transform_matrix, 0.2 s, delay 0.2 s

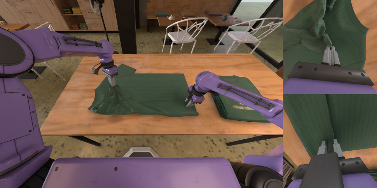R 426 -301 17, 0 0 -100, 100 0 0, 25. L 533 184 85, -19 0 -98, 66 74 -13, 2. Base. Head 0 54. Camera 123 0 542, 58 0 -81, 0 -100 0
right matrix: 0.001 1.000 0.000 0.426 1.000 -0.001 -0.001 -0.301 -0.001 0.000 -1.000 0.017; gripper: 0.025
left matrix: -0.730 0.657 -0.192 0.533 0.669 0.743 -0.001 0.184 0.142 -0.129 -0.981 0.085; gripper: 0.002
base: 0.000 0.000 0.000
head: -0.001 0.949

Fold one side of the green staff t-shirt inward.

right matrix: 0.000 1.000 -0.002 0.420 1.000 0.000 -0.001 -0.301 -0.001 -0.002 -1.000 0.017; gripper: 0.019
left matrix: -0.730 0.656 -0.192 0.533 0.668 0.744 -0.001 0.184 0.142 -0.128 -0.981 0.085; gripper: 0.001
